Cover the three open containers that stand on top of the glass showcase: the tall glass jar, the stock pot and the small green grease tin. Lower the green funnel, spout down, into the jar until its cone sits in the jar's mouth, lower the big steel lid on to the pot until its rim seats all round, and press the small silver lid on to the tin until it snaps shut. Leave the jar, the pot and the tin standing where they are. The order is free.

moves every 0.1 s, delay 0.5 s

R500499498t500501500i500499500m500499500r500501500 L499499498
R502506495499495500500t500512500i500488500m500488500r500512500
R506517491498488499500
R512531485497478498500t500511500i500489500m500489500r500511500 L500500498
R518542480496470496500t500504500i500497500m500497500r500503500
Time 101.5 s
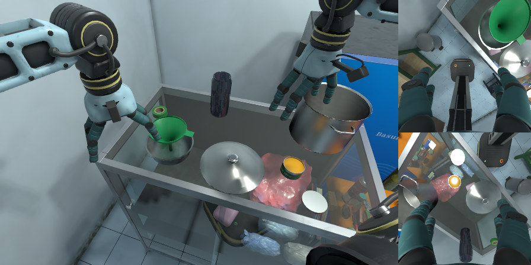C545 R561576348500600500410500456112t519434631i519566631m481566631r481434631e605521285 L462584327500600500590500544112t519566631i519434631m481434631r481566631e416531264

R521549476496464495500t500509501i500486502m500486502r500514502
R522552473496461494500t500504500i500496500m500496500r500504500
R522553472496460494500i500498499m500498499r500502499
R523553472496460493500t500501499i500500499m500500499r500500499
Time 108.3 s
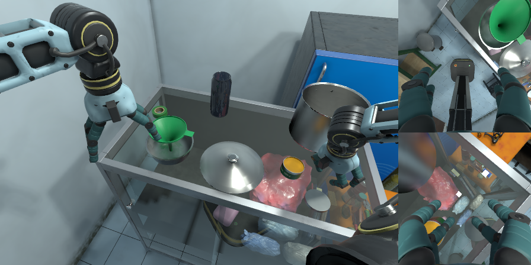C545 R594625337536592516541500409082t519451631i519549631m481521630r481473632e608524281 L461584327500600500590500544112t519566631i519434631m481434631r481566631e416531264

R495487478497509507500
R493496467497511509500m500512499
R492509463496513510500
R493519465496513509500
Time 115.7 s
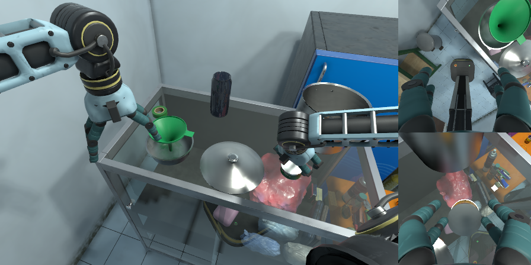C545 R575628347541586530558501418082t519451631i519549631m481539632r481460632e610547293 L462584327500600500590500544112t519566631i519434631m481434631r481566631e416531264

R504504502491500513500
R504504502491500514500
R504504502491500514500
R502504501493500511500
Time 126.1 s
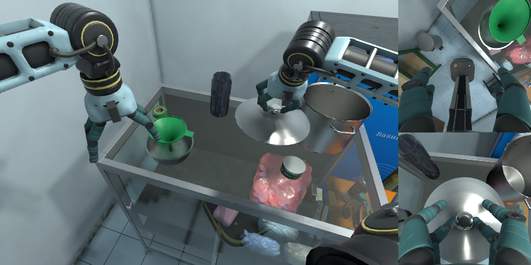C545 R562586369510589545597501477062t519461631i519539631m481521632r481478632e611545291 L462584327500600500590500544112t519566631i519434631m481434631r481566631e416531264

R562500524500507499500
R560507523500507499500
R556513522500507499500
R546517517500506499500
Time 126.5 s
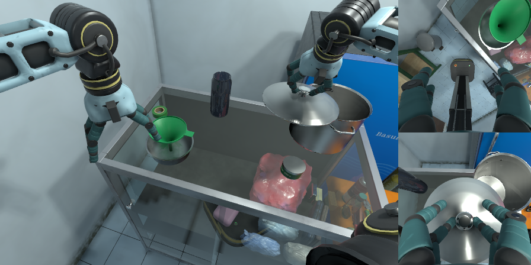C545 R583580378514589544595501468062t519461631i519539631m481521632r481478632e612538286 L461584327500600500590500544112t519566631i519434631m481434631r481566631e416531264

R534517512
R520513506
R508506501501501499500
hold
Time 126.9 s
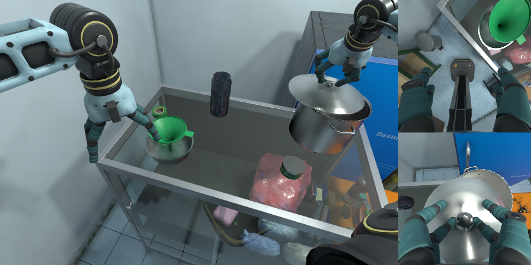C545 R604581386517589542592501460062t519461631i519539631m481521632r481478632e611541288 L461584327500600500590500544112t519566631i519434631m481434631r481566631e416531264

hold
hold
hold
hold
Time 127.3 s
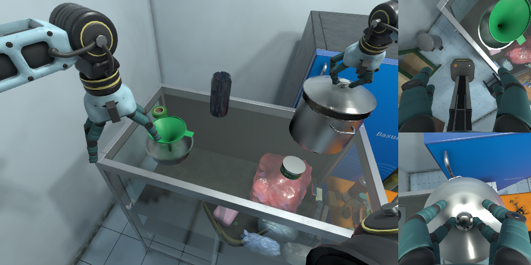C545 R613586390519589542591501458062t519461631i519539631m481521632r481478632e610545290 L461584326500600500590500544112t519566631i519434631m481434631r481566631e415531264

R500499497
hold
R499498496
hold
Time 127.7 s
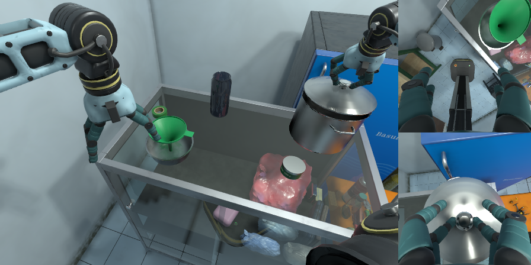C545 R613586390519589542590501457062t519461631i519539631m481521632r481478632e611544291 L461584327500600500590500544112t519566631i519434631m481434631r481566631e416531264

hold
hold
hold
R499500497
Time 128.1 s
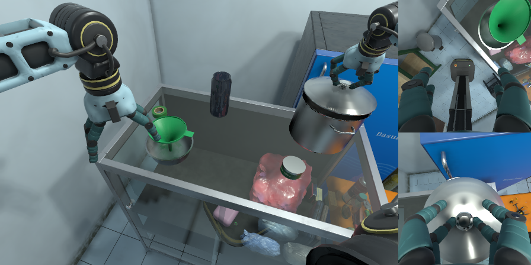C545 R613586390519589542590501457062t519461631i519539631m481521632r481478632e611544290 L461584326500600500590500544112t519566631i519434631m481434631r481566631e416531264

R499501496
R500503496
R500504496
R500505497
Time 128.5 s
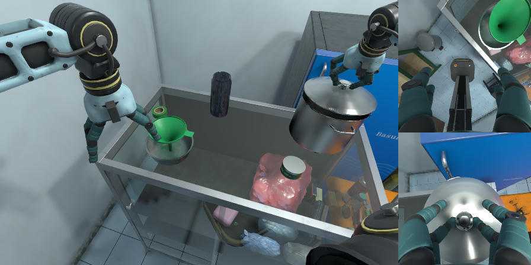C545 R613586390519589542590501457062t519461631i519539631m481521632r481478632e611544290 L461584327500600500590500544112t519566631i519434631m481434631r481566631e416531264

R499504497
R499504497
R499504497
R499504497
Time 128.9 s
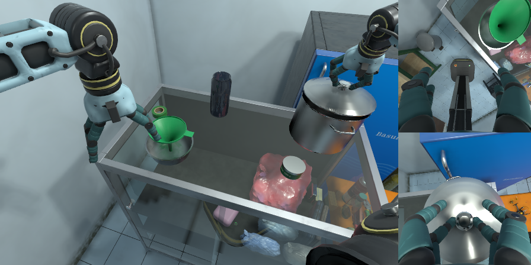C545 R613587390519589542590501457062t519461631i519539631m481521632r481478632e611543290 L461584326500600500590500544112t519566631i519434631m481434631r481566631e416531264

R499503497
R499503497
R500503497
hold
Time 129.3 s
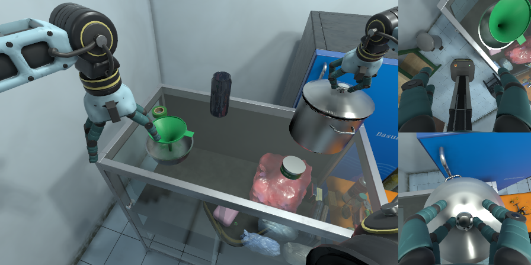C545 R613590390519589542590501457062t519461631i519539631m481521632r481478632e611543290 L461584327500600500590500544112t519566631i519434631m481434631r481566631e416531264

hold
hold
Ri500501500m500487496r500514496
R500500498t500491501i500509501m500499501r500502501
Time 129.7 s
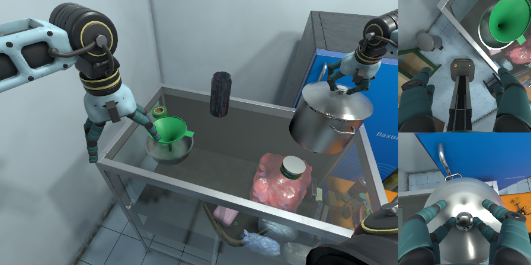C545 R613591390519589542590501457062t519461631i519539631m481521632r481478632e611543290 L461584326500600500590500544112t519566631i519434631m481434631r481566631e416531264

Rt500472498i500528498m500529503r500472503
Rt500456489i500544489m500558492r500444492
Rt500458484i500544484m500565484r500436484
Rt500470483i500534482m500552478r500449478
R499499498m500529482
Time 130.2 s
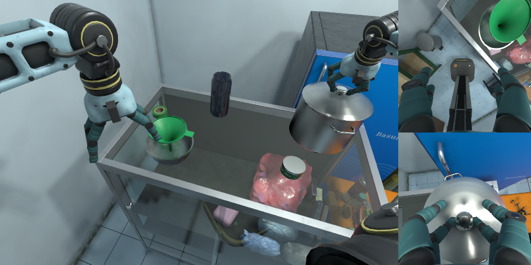C545 R614592390519589542590501457070t519456632i519543632m481522632r481477632e611543290 L461584327500600500590500544112t519566631i519434631m481434631r481566631e416531264

hold
Rr500495495
R498497497t500506505i500494504m500495504r500505503
R491491496t500513509i500487509m500487509r500512508
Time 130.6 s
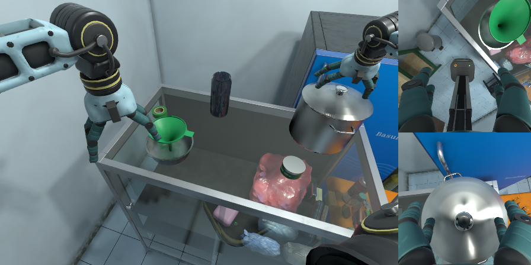C545 R613592390519589542590501457112t519409616i519589617m481586620r481414620e611543290 L461584327500600500590500544112t519566631i519434631m481434631r481566631e416531264

R480483495500499500500t500513508i500488508m500487509r500512508
R466476492501494500500t500503502i500500499m500499500r500501500
R453474490501488499500t500504502i500490505m500491505r500511506e501501498
R444478488501484499500i500497502m500498501r500503502
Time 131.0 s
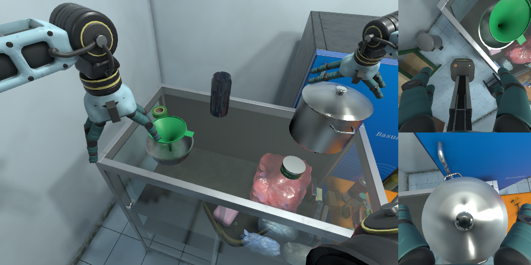C545 R613592390519589542590501457112t519407614i519593614m481593614r481407614e611543290 L461584327500600500590500544112t519566631i519434631m481434631r481566631e416531264

R439484488501481500500t500503501i500495503m500496502r500504502
R438491488501480500500t500503502i500495503m500496502r500504502
R437495488502479501500t500501500i500499500m500499500r500501500
R436500488502479501500m500499500
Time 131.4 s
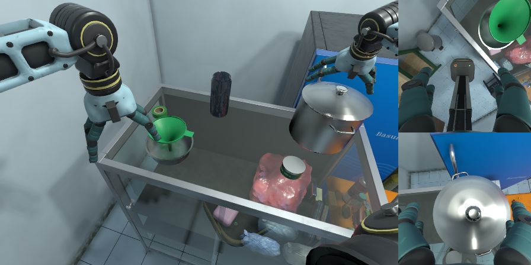C545 R603585388517588544593500463112t519417621i519585620m481584620r481416620e611542289 L461584327500600500590500544112t519566631i519434631m481434631r481566631e416531264

R435503487501479501500
R435505487501479501500i500501500
R436507488501479501500
R437509489502480501500
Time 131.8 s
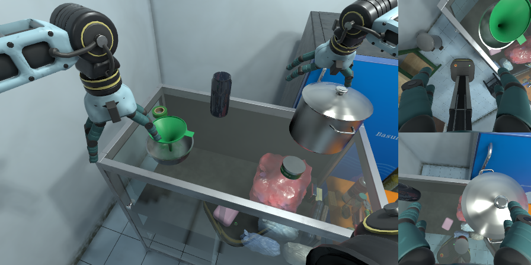C545 R583581385508587548599499484112t519421623i519578624m481579623r481422624e611544290 L461584327500600500590500544112t519566631i519434631m481434631r481566631e416531264

R437510489502480501500
R437511488502480501500
R437513488502479501500
R437514488502479501500
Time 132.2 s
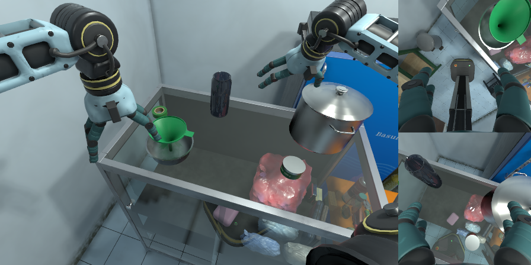C545 R560583382496587549600500509112t519421623i519579623m481579623r481421623e608556296 L461584327500600500590500544112t519566631i519434631m481434631r481566631e416531264

R438515488502479501500
R438516488501480501500
R439517489501480501500
R439518489501480501500
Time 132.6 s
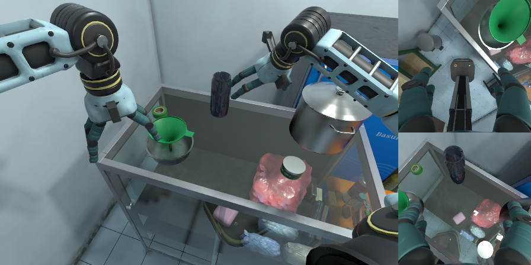C545 R538587379483586549595500532112t519421623i519579623m481579623r481421623e600569304 L462584327500600500590500544112t519566631i519434631m481434631r481566631e416531264

R439519489502479502500
R439520489502479502500
R441521489501480502500
R443522489501481502500
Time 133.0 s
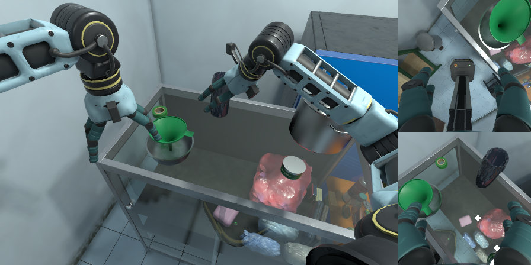C545 R514594375470585543582500557112t519421623i519579623m481579623r481421623e590577310 L462584327500600500590500544112t519566631i519434631m481434631r481566631e416531264

R446523490501482502500
R455521491501486502500
R466518493501492501500
R481511495
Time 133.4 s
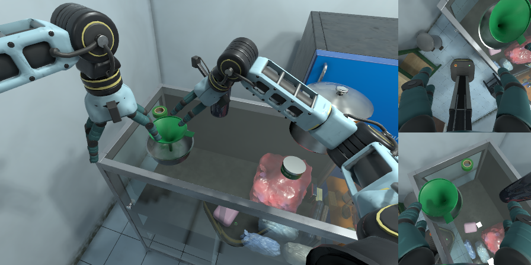C545 R496600372461584537568500573112t519421623i519579623m481579623r481421623e578582315 L462584327500600500590500544112t519566631i519434631m481434631r481566631e417531264

R492505497
hold
hold
hold
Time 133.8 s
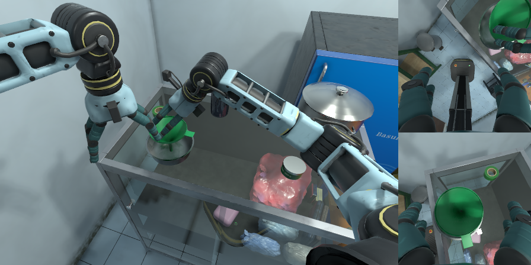C545 R478608369453583530554500584112t519421623i519579623m481579623r481421623e568586317 L462584326500600500590500544112t519566631i519434631m481434631r481566631e417531264

R500499499500499500500
hold
hold
hold
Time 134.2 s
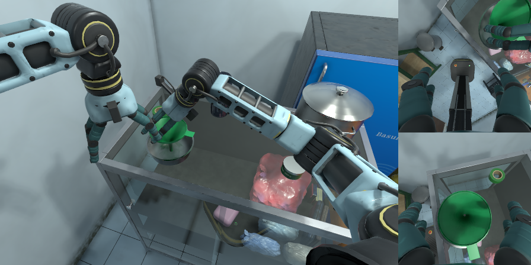C545 R477609369453583530554500584112t519421623i519579623m481579623r481421623e566586317 L462584326500600500590500544112t519566631i519434631m481434631r481566631e417531264

R499507498e497506497
R499516498
R499524498
R499525499
R500523499
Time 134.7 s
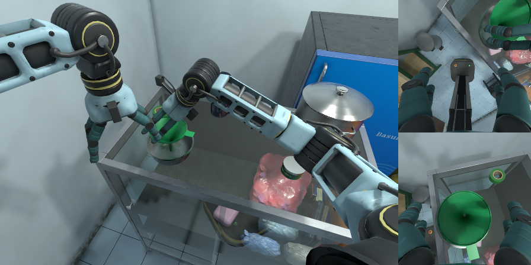C545 R477609369453583530553500585112t519421623i519579623m481579623r481421623e567586317 L462584326500600500590500544112t519566631i519434631m481434631r481566631e417531264

R500519498
R500512498
hold
hold
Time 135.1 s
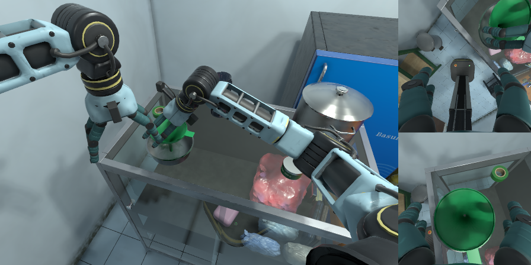C545 R477616369453583529553500585112t519421623i519579623m481579623r481421623e567589315 L462584327500600500590500544112t519566631i519434631m481434631r481566631e417531264

hold
hold
hold
R500498499
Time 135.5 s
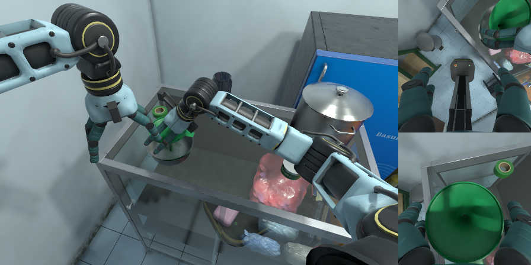C545 R477621369453583530553500585112t519421623i519579623m481579623r481421623e567591314 L462584326500600500590500544112t519566631i519434631m481434631r481566631e417531264

hold
hold
R500499499
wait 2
Rt500503503i500493504m500497503r500503503
hold
Rt500503503m500497503r500504503
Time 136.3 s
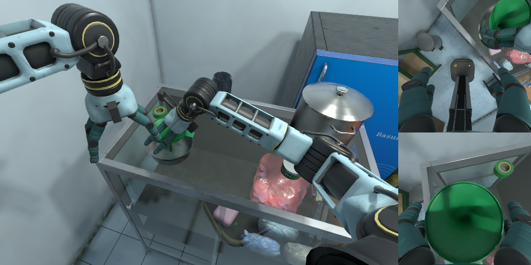C545 R477621370453583530553500585112t519421623i519579623m481579623r481421623e567591314 L462584327500600500590500544112t519566631i519434631m481434631r481566631e417531264

Rt500505503i500495503m500495503r500506503
Rt500506504i500496503m500494504r500506504
Rt500507503i500496502m500494503r500505503
Rt500506503i500496502m500494503r500504502
Rt500506503i500495503m500494503r500506503
Rt500501500i500496502
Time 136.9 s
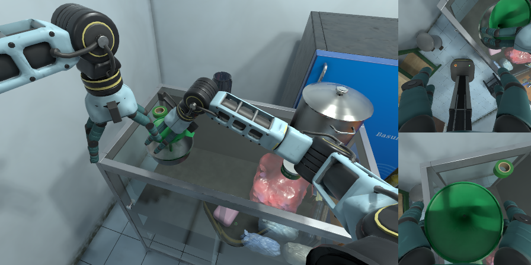C545 R477621370453583530553500585112t519424626i519573627m481576625r481424626e567591314 L462584327500600500590500544112t519566631i519434631m481434631r481566631e417531264

Rt500498499i500501499m500501499r500500501
Rt500503501i500494502m500495502r500504501
Rt500508503i500487504m500487504r500512504
Rt500512504i500481505m500481505r500519505
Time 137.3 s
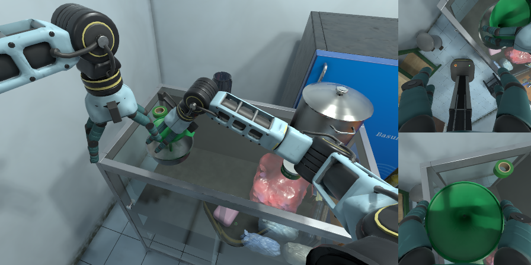C545 R477621370453583530553500585112t519432629i519569629m481570629r481430629e567591314 L462584327500600500590500544112t519566631i519434631m481434631r481566631e417531264

Ri500482505m500484504
Rt500510503m500489503r500513503
Rr500510503
R500500499500501500500t500509503r500508503
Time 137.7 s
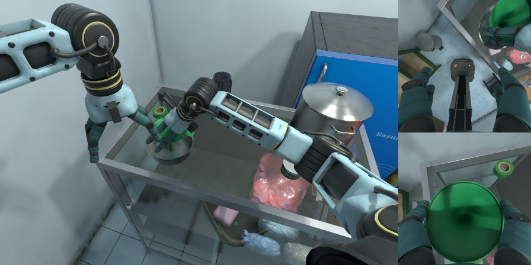C545 R477621370453583530553500585112t519434630i519566630m481565631r481435631e567591314 L462584327500600500590500544112t519566631i519434631m481434631r481566631e417531264

hold
hold
hold
R500487500
R502473501
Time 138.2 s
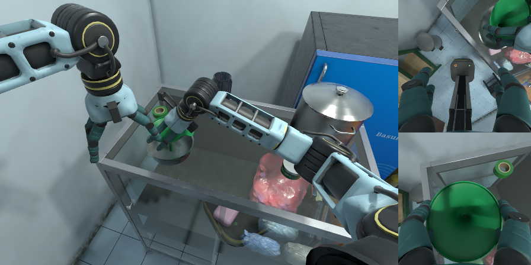C545 R477621370453583530553500585112t519436631i519564631m481560632r481439632e567591314 L462584327500600500590500544112t519566631i519434631m481434631r481566631e417531264

R504456503501504501500
R506446504501509501500
R507440506500513501500i500484504r500509502
R508437508500515500500e487480513
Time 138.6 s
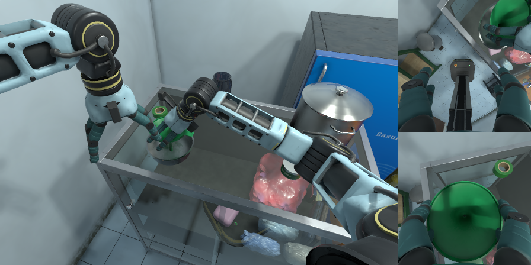C545 R477620370453583530554500584112t519436631i519564631m481560632r481439632e567591315 L462584327500600500590500544112t519566631i519434631m481434631r481566631e417531264

R510438511500515500500
R513439515500515500500
R518442519500515500500
R521445523500516500500
